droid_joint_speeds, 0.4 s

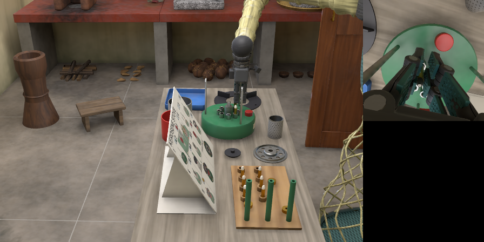R joints 92 59 70 121 81 74 79, 605 -254 130, 0 0 -100, 26 97 0, 11. Torso joints 734. Camera 1159 1412 943, -16 -87 -47, -98 19 -2

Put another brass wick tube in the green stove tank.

[-0.02, -0.01, -0.02, -0.02, -0.03, -0.03, 0.01, 1.00, 0.000]
